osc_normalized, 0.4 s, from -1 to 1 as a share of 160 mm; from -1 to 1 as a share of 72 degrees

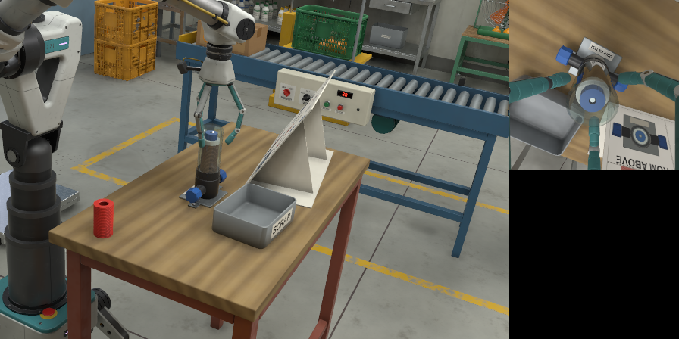R 482 108 163, 0 0 -100, 2 100 0, 69, tips 0 -41 200, 36 21 199, -36 21 199. Camera 1107 -1084 704, -35 84 -41, 89 43 12

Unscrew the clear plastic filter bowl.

[0.002, -0.002, 0.000, 0.000, 0.000, 0.000, 0.39, 0.000, 0.047, 0.000, -0.034, -0.019, 0.000, 0.034, -0.019, 0.000]
